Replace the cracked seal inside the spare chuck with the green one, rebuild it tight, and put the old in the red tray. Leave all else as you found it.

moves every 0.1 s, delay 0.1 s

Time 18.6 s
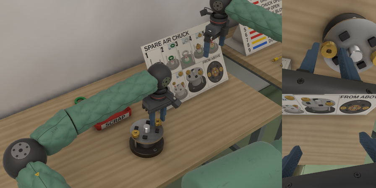C539 R572691552500600500567500574110e673668484 L510726480500600500411500454037e413685400

L501498498500555500500e503516507
L501499499501556500500
L500499499501546500482
L500499498500523500500
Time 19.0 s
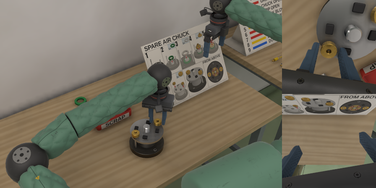C539 R572691552500600500567500574110e673668484 L510726480500600500410500544037e413693402

hold
hold
hold
hold
hold
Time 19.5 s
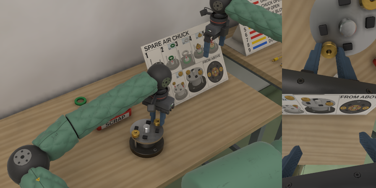C539 R572691552500600500567500574110e673668484 L510726480500600500416500554029e413693403

hold
L500498499500479500500e504493502
L500498499500458500500
L500498499500448500500
L500498499500446500500e504487500
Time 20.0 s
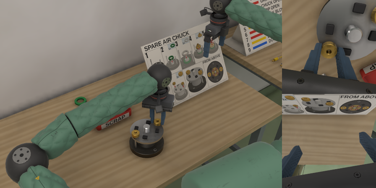C539 R572691552500600500567500574110e673668484 L510726480500600500401500517028e413690402

L500498499500444500500
L500498499500444500500
L500498499500444501500e505485500
L500498499500444500500e505480498
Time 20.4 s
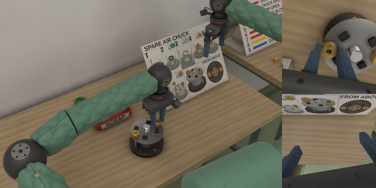C539 R572691552500600500567500574110e673668484 L510726480500600500422500437028e413685400

L500498499500444500500
L500498499500443500500
L500498499500445500500e507482499
L500498499500445500500
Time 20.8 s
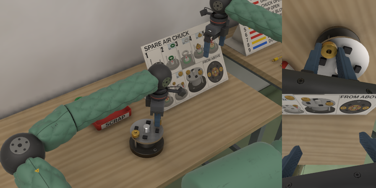C539 R572691552500600500567500574110e673668484 L510726480500600500496500400029e414676398

L500498498500444500500e508480498
L500498498500444500500
L500498498499444500500e511479499
L500498498499445500500
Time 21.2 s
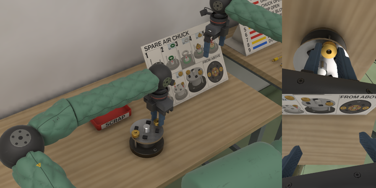C539 R572691552500600500567500574110e673668484 L510726480500600500573500431029e416666395

L500498498500445500500e512478498
L500498498500444500500
L500498498500444500500e515477498
L500498498500444500500
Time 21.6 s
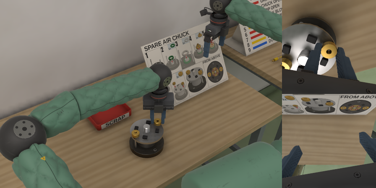C539 R572691552500600500567500574110e673668484 L510726480500600500600500509028e420655392

L500498498500442500500e519474498
L500498498500441500500
L500498498500442500500e523473497
L500498498500442500500
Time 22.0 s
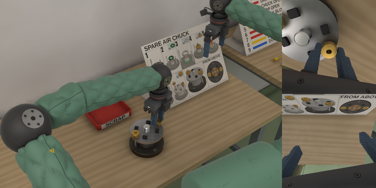C539 R572691552500600500567500574110e673668484 L510726480500600500557500582028e426642389

L500498498500443501500e529471497
L500498498499445501500
L500498499500461500510e524482500
L500498499500496500509
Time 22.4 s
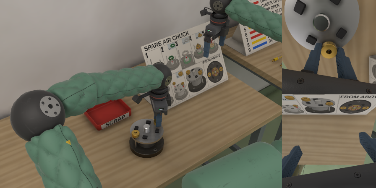C539 R572691552500600500567500574110e673668484 L510726480500600500478500598029e437629385

L500498499500530500500
L499498499500549500500e478531515
L499499498500557500500
L500498498500558500500e480536515
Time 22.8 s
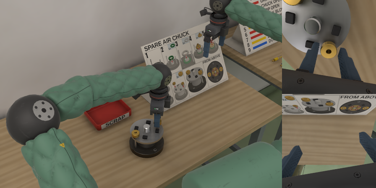C539 R572691552500600500567500574110e673668484 L510725480500600500536500593038e430637387

L501499498500558500500
L501498499501558500500e485535515
L500499499501558500500
L500499498500556500500e489532514
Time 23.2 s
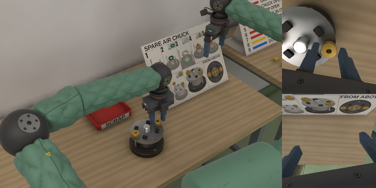C539 R572691552500600500567500574110e673668484 L510725480500600500591500541038e424647390

L500499498500555500500
L501498499500556500500e493530513
L500499499500556501500
L500499499500555501500e496527511
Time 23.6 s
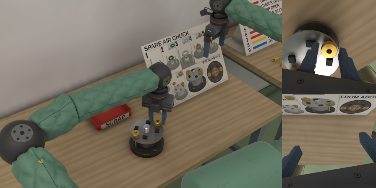C539 R572691552500600500567500574110e673668484 L510725480500600500591500460038e418660394

L500499498500557500500
L501499498500556500500e497526510
L500499498500556500500
L500498499500557500500e499523510
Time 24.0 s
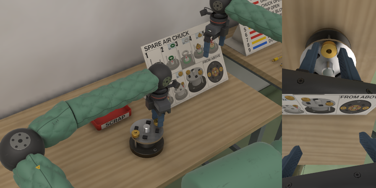C539 R572691552500600500567500574110e673668484 L510725480500600500531500405038e415670396

L500499499500557500500
L500499499501555500500e500520508
L500499498500555500500
L500498498500555500500
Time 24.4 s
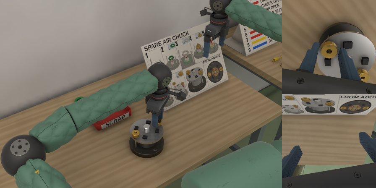C539 R572691552500600500567500574110e673668484 L510725480500600500439500421038e413681399

L501499499500555500500e502519508
L501499499500556500500
L500498498500556500500e502518507
L500499498500556500500
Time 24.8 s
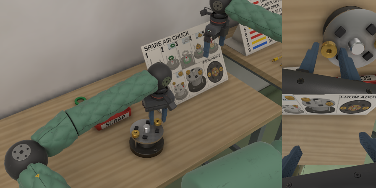C539 R572691552500600500567500574110e673668484 L510725480500600499402500482038e413686401

L500499499501556500500e503517507
L501499499501547500482
L500498498500526500500
L500499498
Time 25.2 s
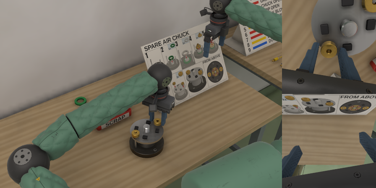C539 R572691552500600500567500574110e673668484 L510725480500600500415500552038e413693403

hold
hold
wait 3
L500499499500479500500e503497502
L500499499500458500500
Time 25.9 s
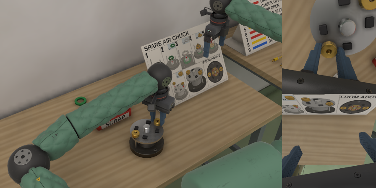C539 R572691552500600500567500574110e673668484 L510725480500600500414500551029e413692403

L500499499500447500500e502489499
L500499499500445500500
L500499499500444500500e503486499
L500499499500444500500
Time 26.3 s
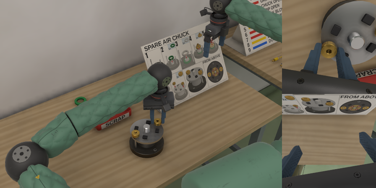C539 R572691552500600500567500574110e673668484 L510725480500600500401500485029e413688401

L500499499500444500500
L500499499500444500500e504484498
L500499499500445501500
L500499499500444501500
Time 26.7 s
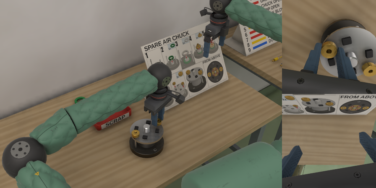C539 R572691552500600500567500574110e673668484 L510725480501600500446500416029e413681399

L500499499500445500500e505483498
L500499499500444500500
L500499499500444501500e507480498
L500499499500443501500
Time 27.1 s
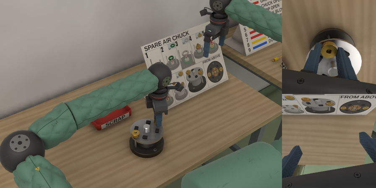C539 R572691552500600500567500574110e673668484 L510725480500600500527500404029e415672397

L500499498500444500500e509479497
L500499498500444500500
L500499498500443500500e511478497
L500499498500444500500
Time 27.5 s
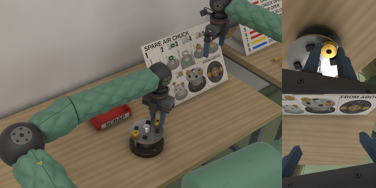C539 R572691552500600500567500574110e673668484 L510725480500600500590500456029e417662394

L500499498500445500500e514477498
L500499498500443500500
L500499498500442500500e518474497
L500499498500441500500
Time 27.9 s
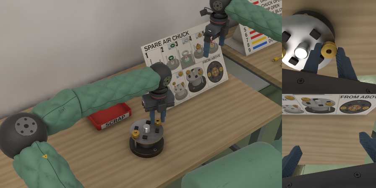C539 R572691552500600500567500574110e673668484 L510725480501600500587500550029e424646390

L500499498500442501500e522473497
L500499498500441501500e526471497
L500499498500441500500e528471497
L500499499500446500500
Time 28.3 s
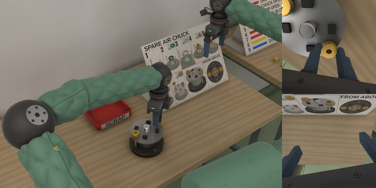C539 R572691552500600500567500574110e673668484 L510725480500600500527500596029e431636387

L500499499500460501510
L500499499500497501508e506502506
L500499499500530500500e489519511
L499498498500549500500
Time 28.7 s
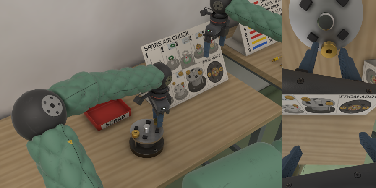C539 R572691552500600500567500574110e673668484 L510725480500600500478500598039e437628384

L499498498500556500500e477536515
L500499498500559500500
L501498498500558500500e484535515
L501498499500559500500
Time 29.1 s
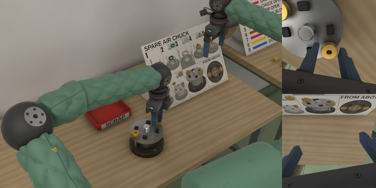C539 R572691552500600500567500574110e673668484 L510725480500600500555500584037e427642388

L501499499500559500500e487535515
L500500498500556500500
L500499498500556500500e491530512
L500499499500556500500
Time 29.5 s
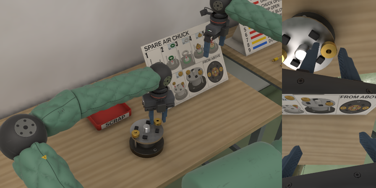C539 R572691552500600500567500574110e673668484 L510725480500600500599500511037e420655392

L500498499500555500500e495528512
L500499498500556500500
L500499498501556500500e497526511
L500499499501556500500
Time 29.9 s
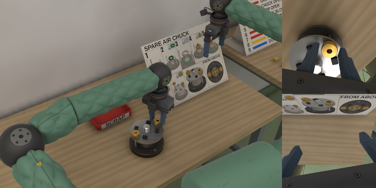C539 R572691552500600500567500574110e673668484 L510725480500600500574499433037e416666395

L501498499500557500500e500524511
L501499498500556501500
L500499498500555500500e500522509
L500499499500555500500
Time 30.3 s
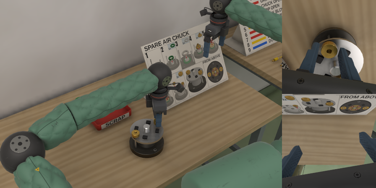C539 R572691552500600500567500574110e673668484 L510725480500600500487500401037e414678399

L500498499501555500500e501520508
L500499499501556500500
L500498498500556500500e502519508
L500499498500555500500
